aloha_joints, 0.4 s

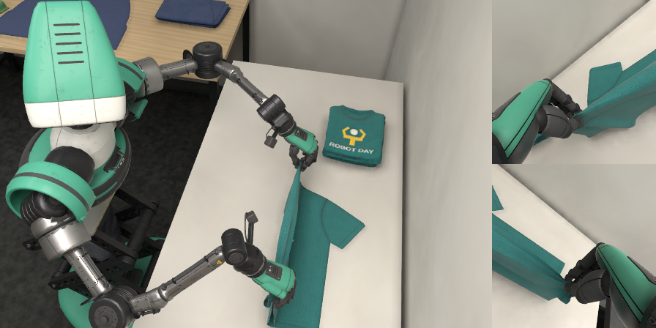R joints 57 34 -27 96 36 -91 25, 615 -231 159, -1 0 -100, 100 1 -1, 0, tips 15 35 125, 22 50 125, 2 49 125, -12 47 122, -28 49 109. L joints 92 49 -78 97 59 -72 50, 613 184 159, -1 -1 -100, -100 0 1, 0, tips 16 -36 125, 22 -51 126, 4 -51 126, -12 -47 122, -27 -49 109. Torso joints 220. Base. Camera 656 -787 1268, -14 64 -75, 98 21 0
[1.600, 0.847, -1.358, 1.691, 1.028, -1.265, 0.872, 0.00, 0.016, -0.036, 0.125, 0.022, -0.051, 0.126, 0.004, -0.051, 0.126, -0.012, -0.047, 0.122, -0.027, -0.049, 0.109, 0.991, 0.596, -0.467, 1.684, 0.624, -1.586, 0.442, 0.00, 0.015, 0.035, 0.125, 0.022, 0.050, 0.125, 0.002, 0.049, 0.125, -0.012, 0.047, 0.122, -0.028, 0.049, 0.109, 0.220, 0.000, 0.000, 0.000]

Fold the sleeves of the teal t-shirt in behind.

[1.622, 0.802, -1.343, 1.610, 1.046, -1.272, 0.827, 0.00, 0.019, -0.071, 0.108, 0.019, -0.032, 0.117, 0.005, -0.041, 0.121, -0.012, -0.048, 0.122, -0.027, -0.049, 0.109, 1.058, 0.561, -0.481, 1.604, 0.617, -1.584, 0.414, 0.00, 0.019, 0.069, 0.109, 0.019, 0.031, 0.117, 0.005, 0.041, 0.121, -0.012, 0.047, 0.122, -0.028, 0.049, 0.109, 0.220, 0.000, 0.000, 0.000]
